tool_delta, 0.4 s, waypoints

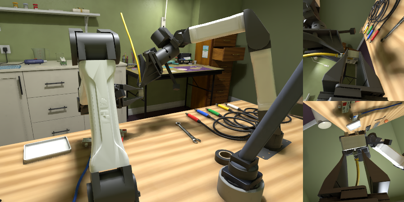R -32 178 757, -77 46 -45, 41 -18 -89, 39. L -38 203 715, 84 1 55, 9 98 -15, 27. Camera 363, 1 31 95, 100 -2 0

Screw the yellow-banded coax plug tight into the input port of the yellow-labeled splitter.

R505515501480499491500 L500500500500500500490
